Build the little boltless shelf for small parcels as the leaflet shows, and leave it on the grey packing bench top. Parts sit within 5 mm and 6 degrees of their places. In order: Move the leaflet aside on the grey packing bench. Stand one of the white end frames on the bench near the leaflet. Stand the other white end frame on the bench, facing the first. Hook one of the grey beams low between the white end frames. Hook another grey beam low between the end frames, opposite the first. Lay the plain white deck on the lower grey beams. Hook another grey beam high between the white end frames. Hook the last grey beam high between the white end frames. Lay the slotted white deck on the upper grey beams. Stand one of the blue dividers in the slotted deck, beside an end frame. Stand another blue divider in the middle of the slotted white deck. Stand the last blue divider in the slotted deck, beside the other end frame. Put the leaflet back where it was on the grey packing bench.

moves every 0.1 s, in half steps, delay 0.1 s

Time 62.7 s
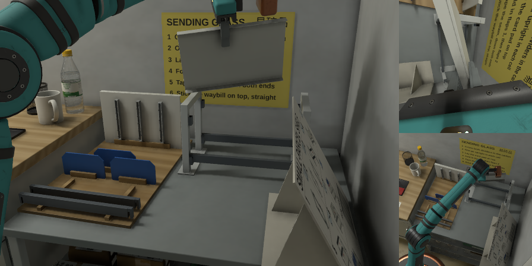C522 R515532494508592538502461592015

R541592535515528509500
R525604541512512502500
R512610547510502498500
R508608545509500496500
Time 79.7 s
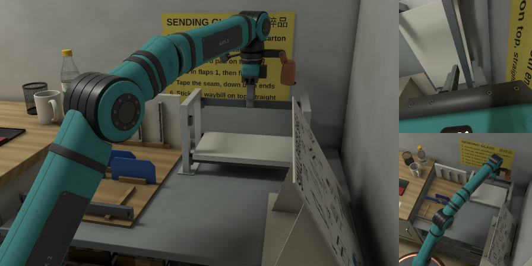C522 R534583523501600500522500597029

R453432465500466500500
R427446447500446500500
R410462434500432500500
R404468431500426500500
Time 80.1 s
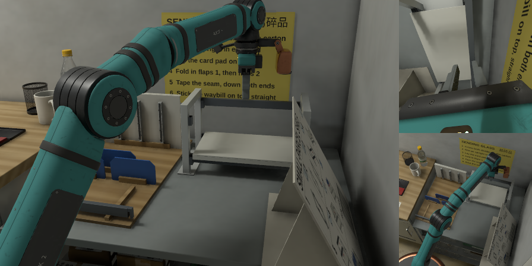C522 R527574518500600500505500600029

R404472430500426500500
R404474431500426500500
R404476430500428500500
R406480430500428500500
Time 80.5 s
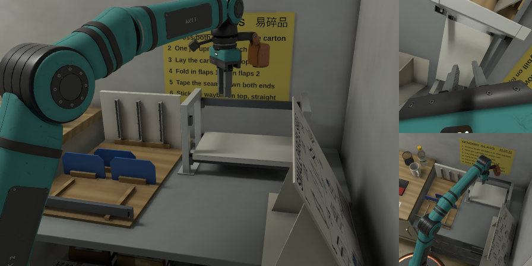C522 R511569506501600500461500592029

R406488431499428502500
R405492430499428502500
R404500430499428501500
R403504431500428500500
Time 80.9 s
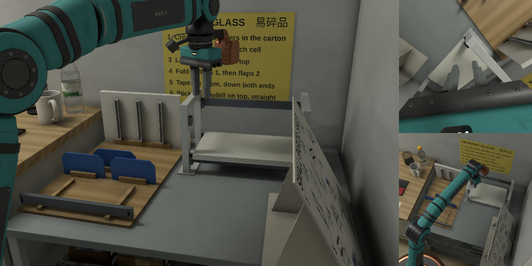C522 R494567495500600500425500567029

R404512431500426500500
R407518430500426500500
R406526430501428502500
R406532431501428502500
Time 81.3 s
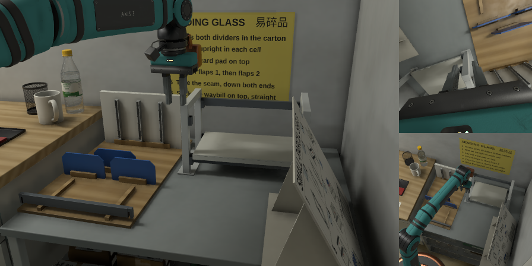C522 R477569483501600500404501528029

R405538431500428502500
R404542429498428500500
R404542430500428500500
R404542431500428502500
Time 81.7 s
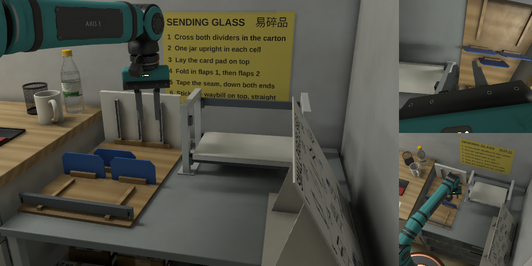C522 R461575471500600501401500484029

R405542431499428502500
R405544431499428502500
R406544430500428500500
R406544429499426502500
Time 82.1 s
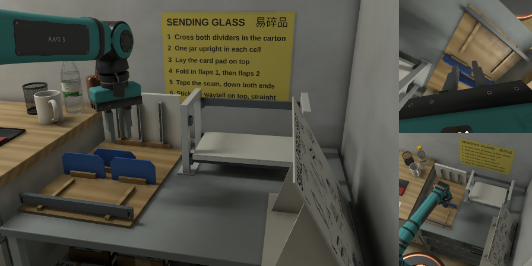C522 R442585458500600500421500438029

R406548431499426501500
R407554433499430501500
R418566440500438500500
R433572450501450502500
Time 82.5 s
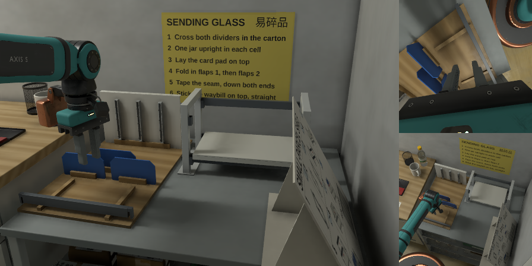C522 R427592447500600500451500413029

R457566466499466503500
R477552483499482503500
R490530493
hold
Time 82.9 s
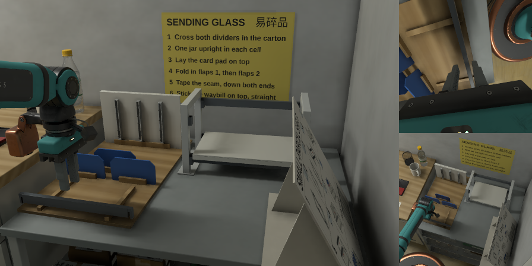C522 R418605440500600500474500403029

hold
hold
hold
R500526500
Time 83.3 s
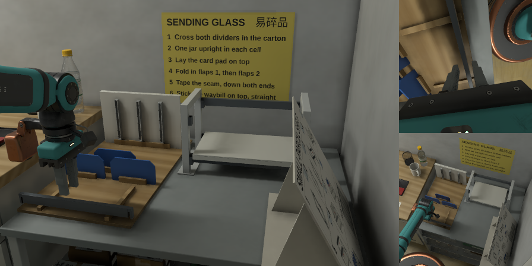C522 R418606440500600500474500403029

R500552500
R500566500
R500552500
R499530498
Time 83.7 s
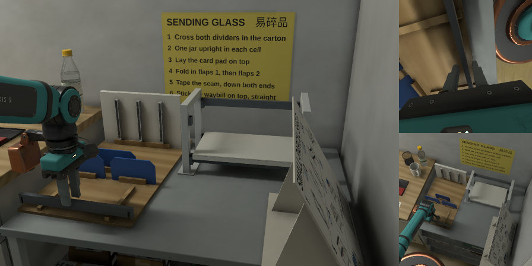C522 R418614441499600499474499403029

R499512498502500499500
hold
hold
hold
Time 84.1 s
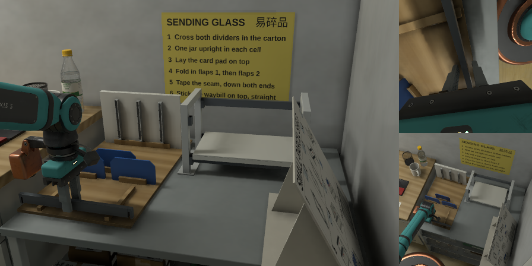C522 R418617440500600500474500403029

R499498498500500500471
hold
hold
hold
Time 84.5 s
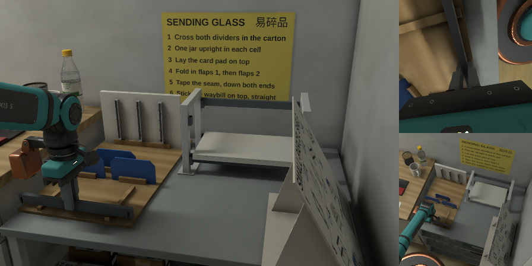C522 R418617440500600500474500403011

R499482498
R499456498
R499436498
R500434500
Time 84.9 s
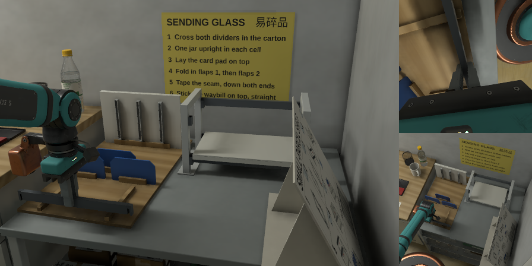C522 R418613440500600500474500403011

R499452498
R500474500
hold
hold
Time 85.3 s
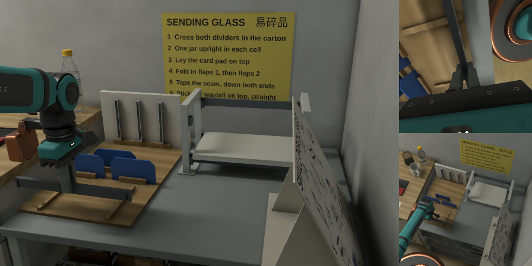C522 R418606440500600500474500403011

hold
hold
R519472508500498500500
R538444519500496500500
R564410531500494500500
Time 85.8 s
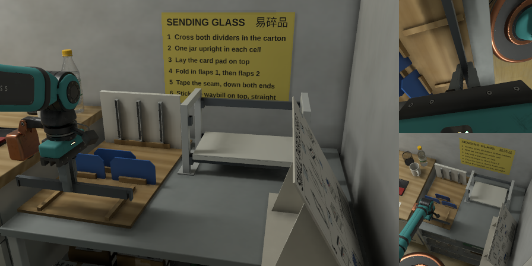C522 R421602442499600500475500403011

R576396539500494500500
R586384541500494498500
R588382543500492498500
R590382544500492498500
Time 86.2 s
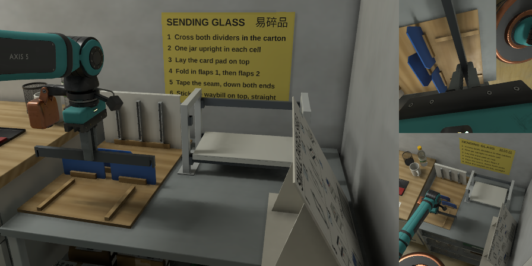C522 R433586448499600500479500402011

R589384545500492498500
R593388547500492498500
R598394549500492498500
R606406553500490498500
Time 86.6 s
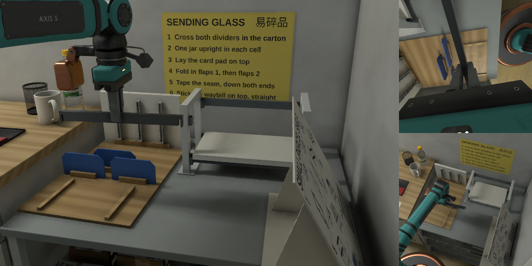C522 R449566456499600500484500401011

R614418557500490500500
R622436562500490500500
R629452565500490498500
R634470566500488498500
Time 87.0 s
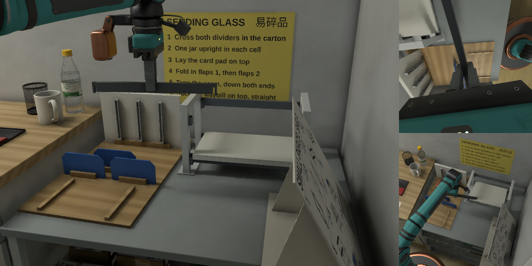C522 R469552467499600500490500401011

R635484566500488498500
R635496567500488498500
R634506567500488498500
R632516568500488498500
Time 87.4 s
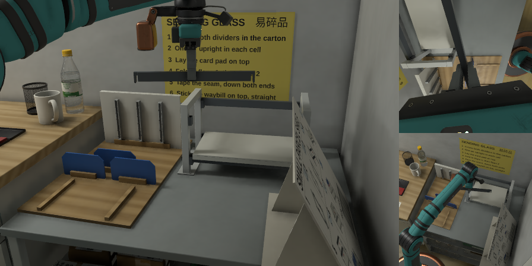C522 R493550479499600499497499400011

R631528566500488500500
R624548563500490498500
R611566555500490498500
R579582539502492498500
